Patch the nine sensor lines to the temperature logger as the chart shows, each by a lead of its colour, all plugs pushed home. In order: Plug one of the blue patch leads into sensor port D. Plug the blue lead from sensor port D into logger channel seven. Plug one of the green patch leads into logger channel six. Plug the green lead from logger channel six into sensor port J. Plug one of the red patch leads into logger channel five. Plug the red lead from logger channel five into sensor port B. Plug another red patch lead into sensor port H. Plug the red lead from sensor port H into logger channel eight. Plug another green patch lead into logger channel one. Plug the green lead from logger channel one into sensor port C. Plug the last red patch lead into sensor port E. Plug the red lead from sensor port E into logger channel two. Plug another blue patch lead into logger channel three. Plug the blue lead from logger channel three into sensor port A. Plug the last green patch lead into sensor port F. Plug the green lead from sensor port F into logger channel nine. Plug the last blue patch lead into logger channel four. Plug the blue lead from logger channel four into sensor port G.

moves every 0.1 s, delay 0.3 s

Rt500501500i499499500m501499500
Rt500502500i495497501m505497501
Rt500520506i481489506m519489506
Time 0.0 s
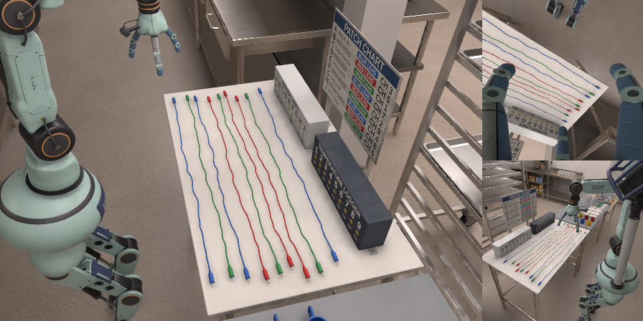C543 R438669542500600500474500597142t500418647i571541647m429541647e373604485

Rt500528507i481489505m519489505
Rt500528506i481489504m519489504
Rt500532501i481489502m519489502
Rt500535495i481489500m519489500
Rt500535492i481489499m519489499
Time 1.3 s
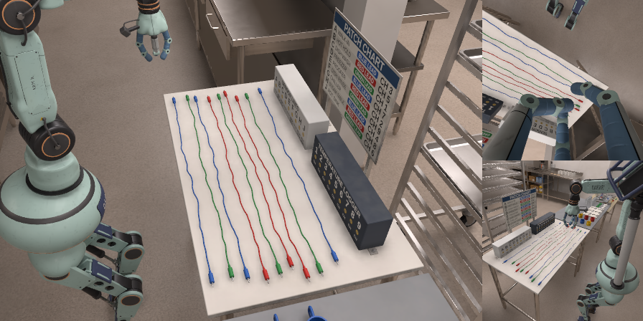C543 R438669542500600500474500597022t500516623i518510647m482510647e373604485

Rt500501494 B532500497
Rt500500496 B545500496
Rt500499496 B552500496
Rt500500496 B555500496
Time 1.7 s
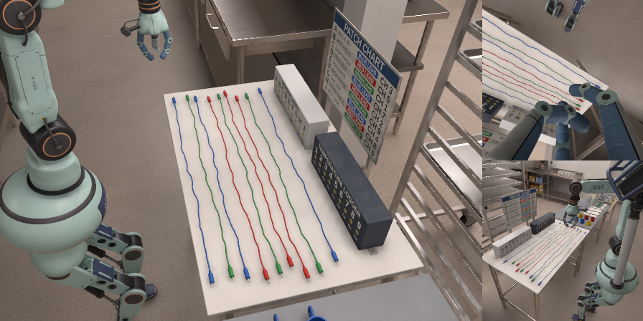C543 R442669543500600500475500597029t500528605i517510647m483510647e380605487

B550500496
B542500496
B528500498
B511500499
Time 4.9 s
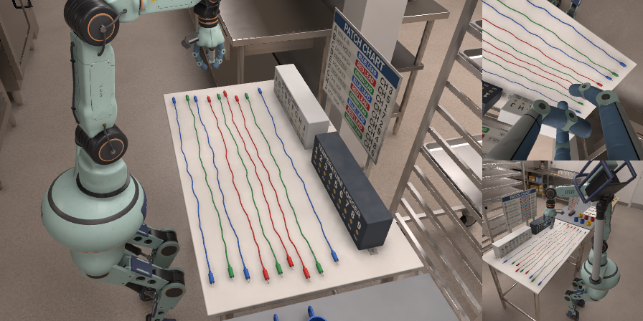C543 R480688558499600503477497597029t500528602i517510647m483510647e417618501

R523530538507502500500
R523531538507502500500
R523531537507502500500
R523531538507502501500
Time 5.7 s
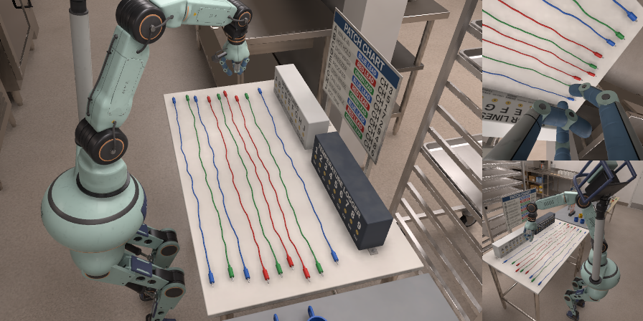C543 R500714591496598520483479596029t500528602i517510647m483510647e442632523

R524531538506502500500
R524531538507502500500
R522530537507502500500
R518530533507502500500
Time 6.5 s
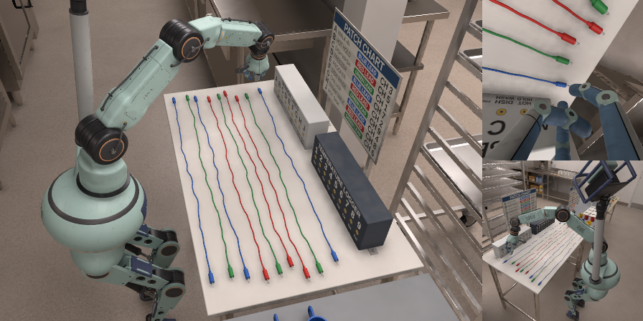C543 R519741623495593537489463592029t500528602i517510647m483510647e461660544

hold
hold
hold
R502506502
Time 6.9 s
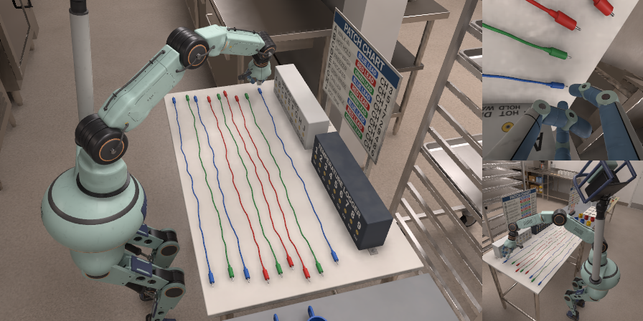C543 R520748628496591542490458590029t500528602i517510647m483510647e463663545

R504512504
R505514505500499500500
R505512504
R503506502
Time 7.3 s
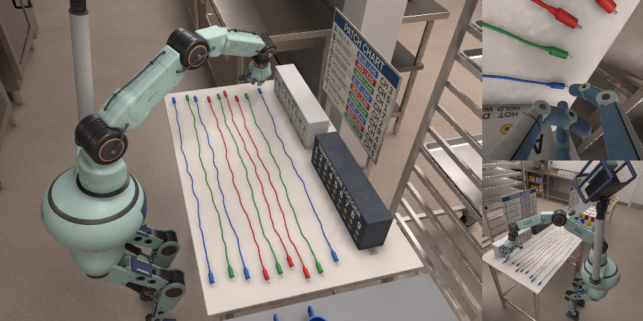C543 R521750628496591542490458590029t500528602i517510647m483510647e463665546

hold
hold
hold
R500501500
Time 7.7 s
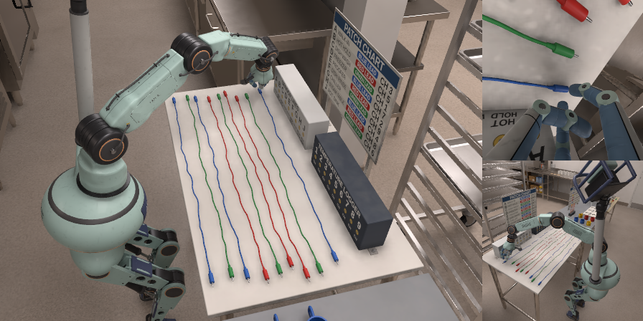C543 R523753629495591542490458590029t500528602i517510647m483510647e465668547

R501502500500498500500
R502504499500496500500
R503505499500495500500
R503506499500495500500
R503505500500495500500
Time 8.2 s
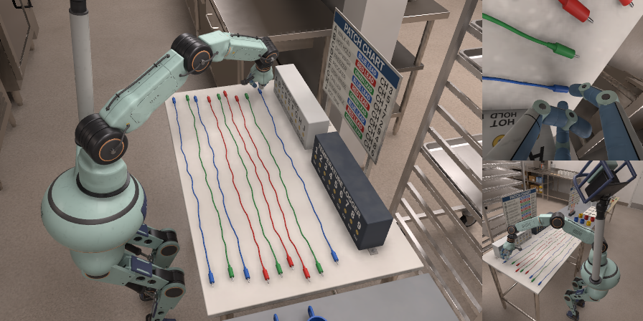C543 R523754629494591542487458590029t500528602i517510647m483510647e465670548

R502505500500495500500
R501505500
R501505500
R500505500
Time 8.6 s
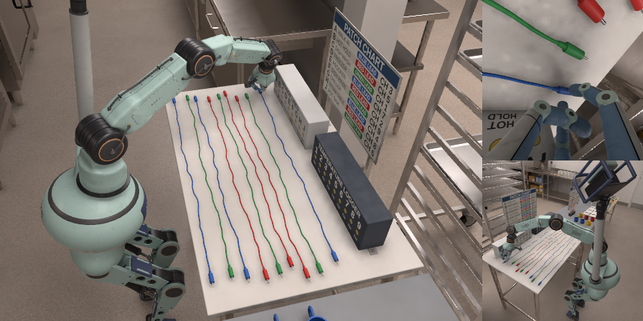C543 R524757629491591541480458588029t500528602i517510647m483510647e467674548

R500504500
R500503500
R500503500
hold
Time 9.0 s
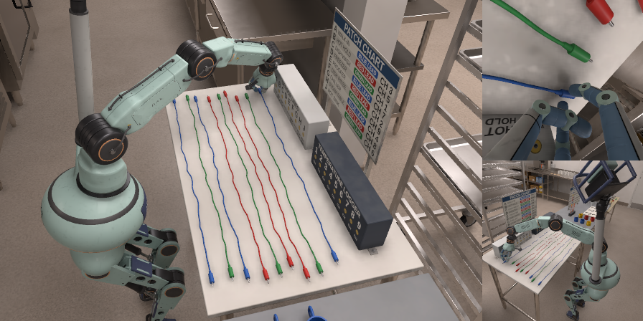C543 R524759629491591541479458588029t500528602i517510647m483510647e468675548

R500502500
R500502500
R500502500
R500500500
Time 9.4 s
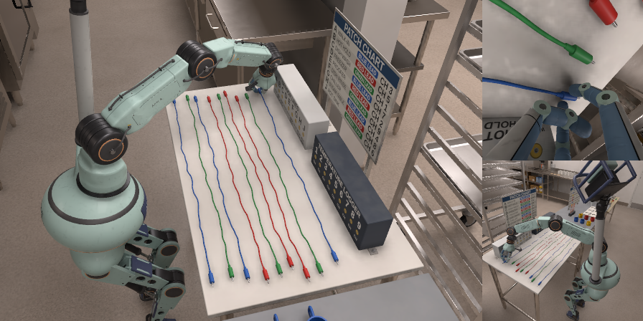C543 R524760629491591541480458588029t500528602i517510647m483510647e468676549

Ri500499500
hold
hold
hold
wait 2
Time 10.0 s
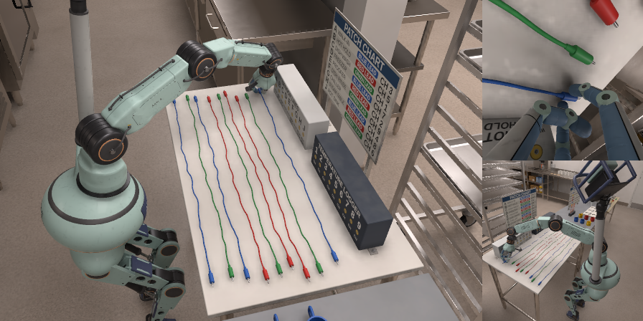C543 R524760629491591541480458588029t500528602i517510647m483510647e468676549

R500499501i499499499
hold
R500500500
Ri500500501
Ri501501501
Ri492496501m508495500
Ri484491491m516491491
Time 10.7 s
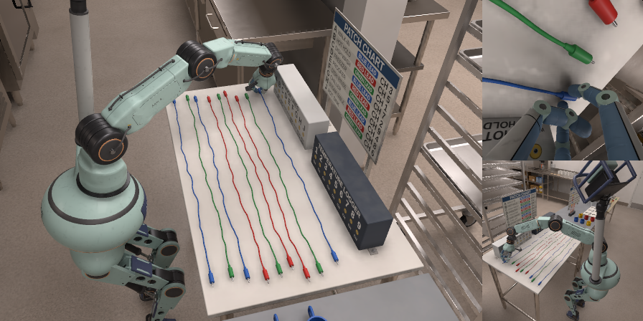C543 R524759629491591541480458588028t500528602i516509646m483510647e468676549

Ri484491491m516491491
Ri484491490m516491490
Ri483494489m518495489
Ri481497489m519498489
Rm519500490
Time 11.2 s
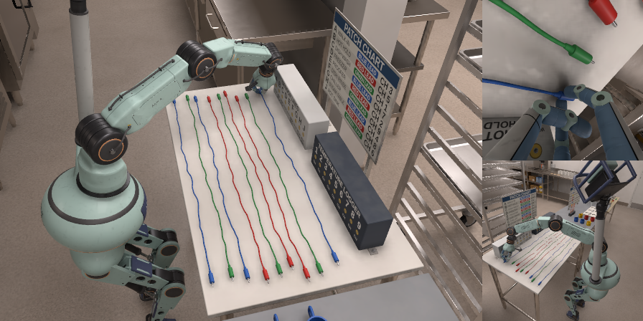C543 R524759629491591541480458588018t500528602i511502644m489502644e468676549

Rt500500498i482499490
hold
hold
R500491500499501500500
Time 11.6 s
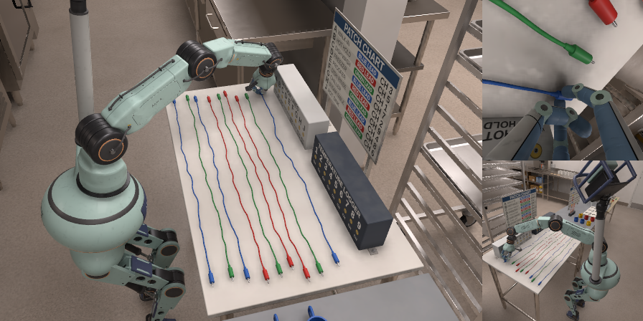C543 R524759629491591541480458588017t500528602i511501644m489501643e468676549

R500480500499502500500
R500471500500503500500
R499467500500504500500
R499466497500507500500
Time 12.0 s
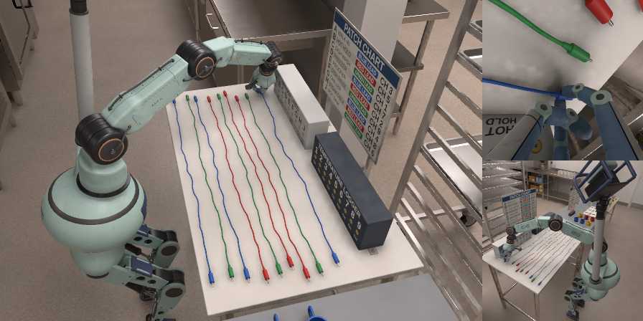C543 R524755629491591541481458589017t500528600i511501644m490502643e467674548

R499471493500510500500
R499483488500514500500
R499495485500517500500
R499500483500518500500
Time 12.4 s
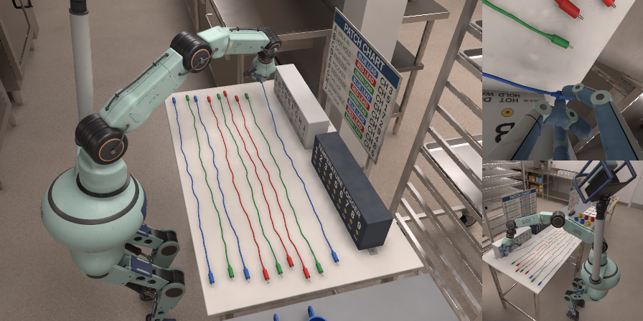C543 R524741628496591542490458590017t500528600i511501644m490502643e463664545

R499500483500519500500
R499500483500519500500
R499500484500518500500
R499500484500518500500
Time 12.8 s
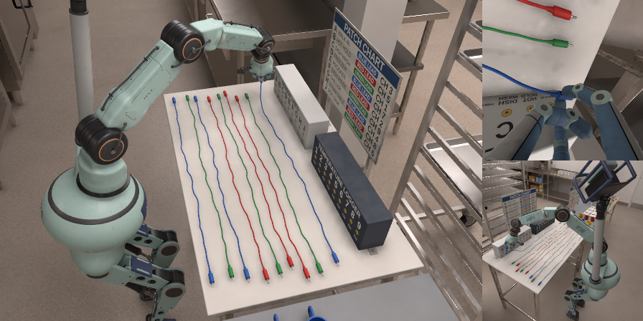C543 R524740621508591542515458589017t500528600i511502644m490502643e459653540

R499500484500518500500
R499500483500519500500
R499500484499518500500
R499500484499518500500
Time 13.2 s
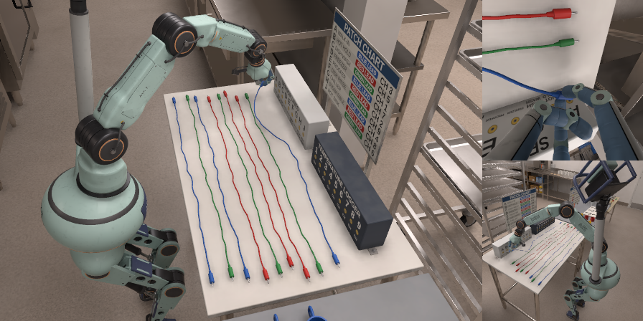C543 R524740613519590538540457581017t500528600i511501644m490502643e454646536

R499500483500519500500
R499500483500519500500
R499500484500519500500
R499501485500519500500
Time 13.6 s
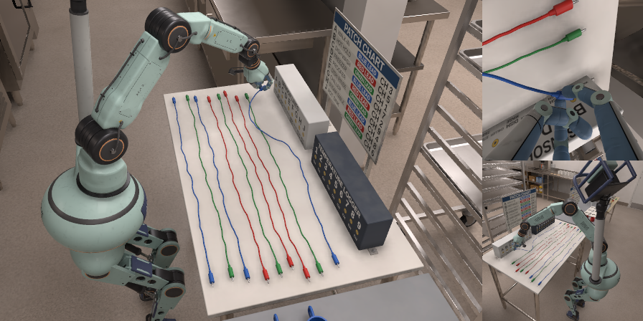C543 R524740606529590531561457567017t500528600i511501644m490502643e450642533

R499500484500519500500
R500500484500518500500
R501502485500518500500
R508507490500517500500
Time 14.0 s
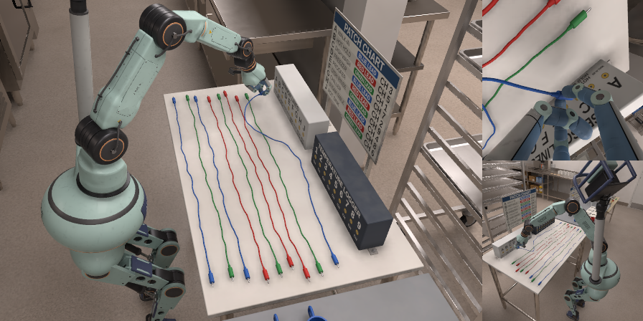C543 R523740598537590522577457547017t500528600i511501644m490502643e448639531

R516513496499515500500
R518514500499510500500
R515512502500506500500
R508506502
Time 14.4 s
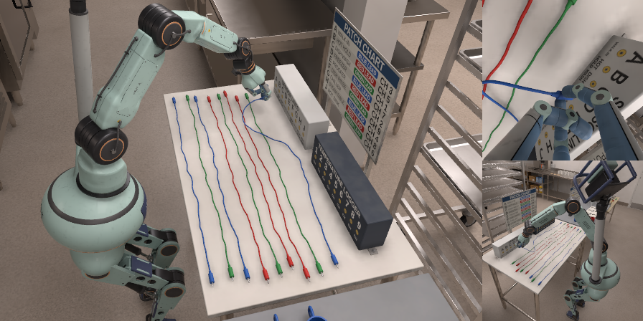C543 R527743593541590512586457526017t500528600i511501644m490502643e449641533

hold
hold
hold
R500500500
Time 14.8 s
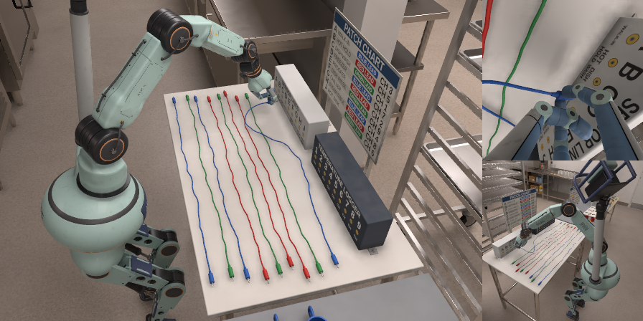C543 R531746594542590510588457521017t500528600i511501644m490502643e452644535

hold
R502501500
R504502500500501499500
R505502500
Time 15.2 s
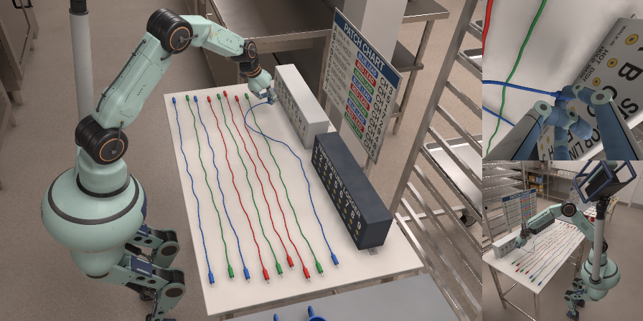C543 R531746594542590510588457522017t500528600i511501644m490502643e452644535

R505502501501500499500
R506502501501500499500
R506502500500501499500
R505502500500501499500
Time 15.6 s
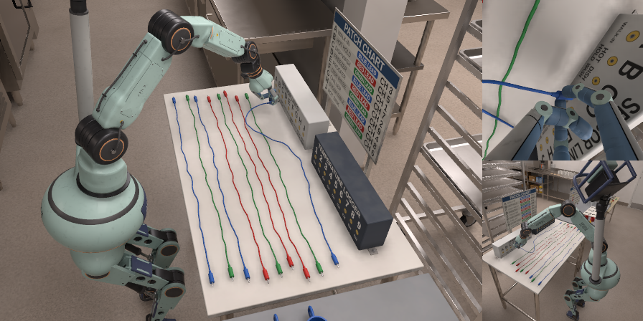C543 R533747594543590510587456521017t500528600i511501644m490502643e453645536

R504502500
R505502500500500499500
R505502500
R505501501
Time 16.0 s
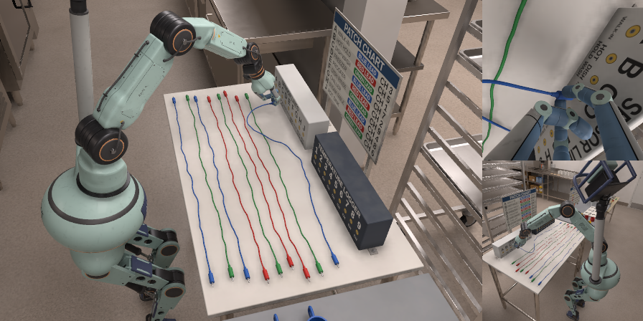C543 R535748594544589510587455520017t500528600i511501644m490502643e454647536

R505500501
R504500501
R503500501
R503500500
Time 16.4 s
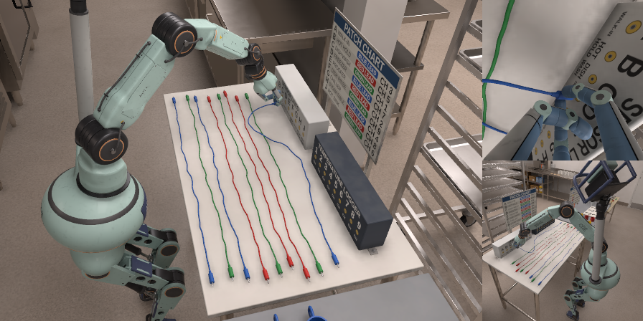C543 R538748595545589510587454520017t500528600i511501644m490502643e455648537

R503500500
R503500501
R505500502
R506500502
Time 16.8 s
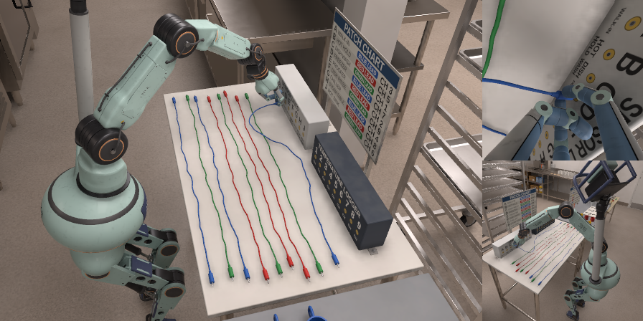C543 R539749595545589510587454520017t500528600i511501644m490502643e456649537

R507500502
R499501500
R496501499
hold
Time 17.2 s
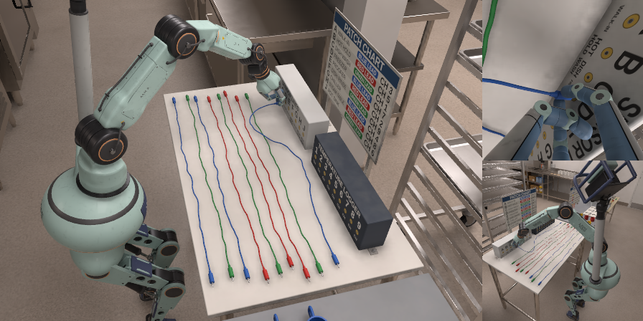C543 R541748595545589510587454520017t500528600i511500643m489500643e457650538

hold
hold
hold
R500500500
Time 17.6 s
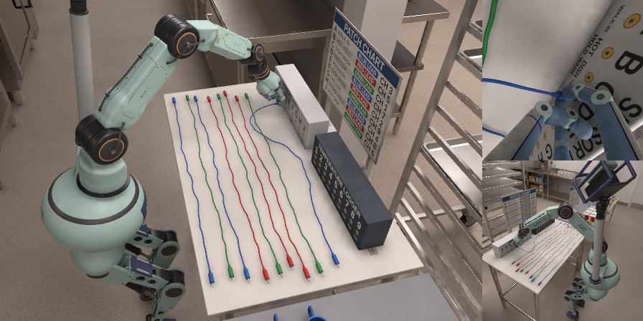C543 R540749595545589510587454520017t500528600i511502644m490502643e456649537

R501500500
R500500500
R499500500
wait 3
Ri500502498m499503498
Rt500500499i508504499m492504499
Ri508504499m492504499
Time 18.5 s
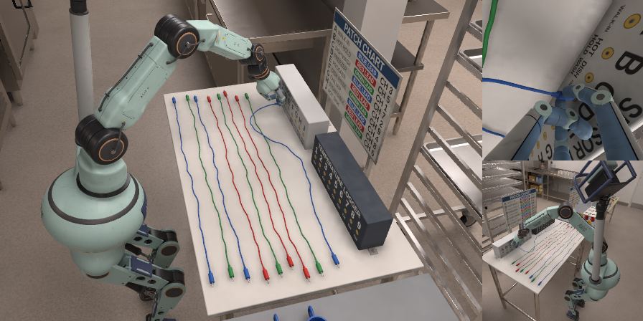C543 R540749595545589510587454520017t500528600i511502644m490502644e456649537

Ri508504498m492504498
Rt500500501i505505502m495505502
Ri500503503m499503503
Rt500500502i497502503m503501503
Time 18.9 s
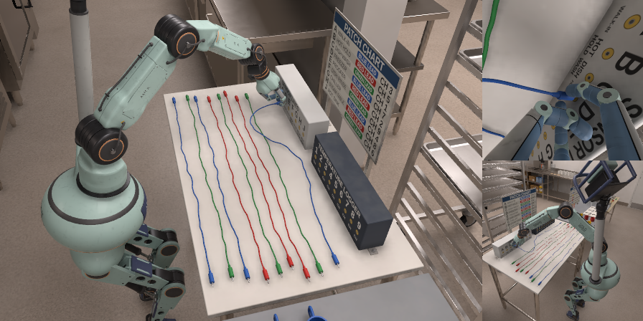C543 R540749595545589510587454520028t500528599i518506642m482506642e456649537

Rt500500502i497501503m503500503
Ri498500502
Ri499500501
hold
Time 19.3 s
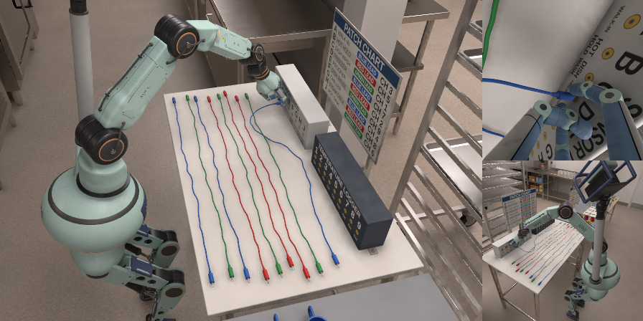C543 R540749595545589510587454520030t500528601i518509645m482509645e456649537

Ri499500500m501500500
R499500500
R495500499500500502500
R492500498499499503500
R491501497499499502500
R492501498500499502500
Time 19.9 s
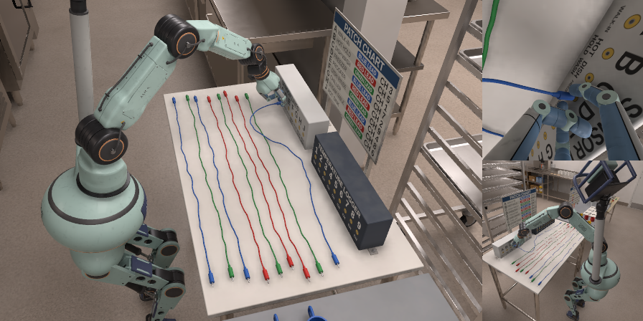C543 R539749595544589510587455520028t500528602i517510647m483509646e456649537

R496500499
hold
hold
hold
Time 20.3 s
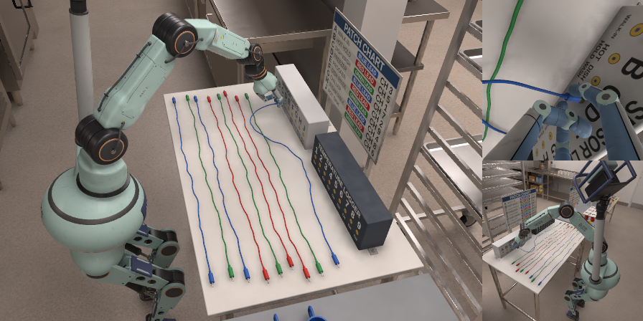C543 R536749594541591510588458521028t500528602i517510647m483509646e455648536

Ri492496500m508496500
hold
Ri492495500m508495500
Ri492495499m508496499
